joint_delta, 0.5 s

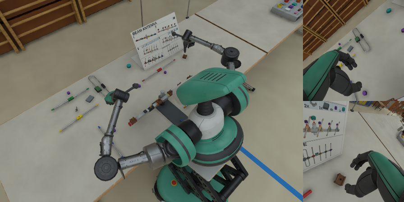R joints 109 58 -95 68 56 -80 79, 655 -515 89, 0 0 -100, 41 -91 -1, 46, tips 14 17 124, 23 77 125, 6 77 125, -10 40 66, -22 39 59. L joints 127 74 -92 126 76 -79 54, 508 235 199, -1 -1 -100, -100 0 1, 40, tips 15 -19 124, 23 -74 125, 6 -75 125, -10 -40 66, -22 -40 59. Torso joints 131. Base. Camera -137 523 1157, 45 -38 -81, -66 -75 -2

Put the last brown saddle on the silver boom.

R484490499482497510511500t500500500i500500500r500500500l501500499 L480557533334551534273499t500501500i500500500m500500500r500500500l500500500 T501 B500500500
